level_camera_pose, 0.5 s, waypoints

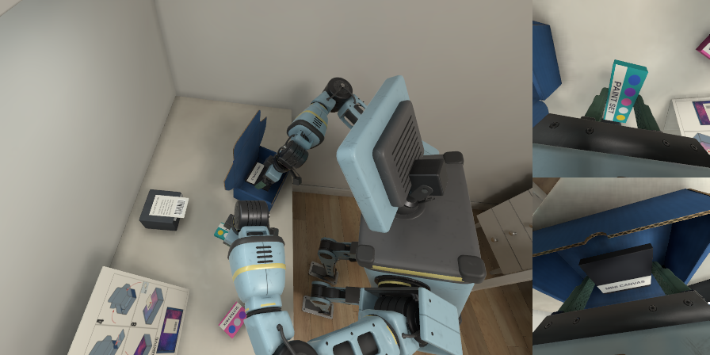R 80 797 527, -37 91 18, -41 1 -91, 99. L -17 742 259, -19 98 8, -40 0 -92, 44. Base. Camera 863, 9 83 54, 99 -11 0
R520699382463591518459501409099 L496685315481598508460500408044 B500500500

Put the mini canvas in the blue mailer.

R520710382462591518459501409091 L496685315481598508460500408036
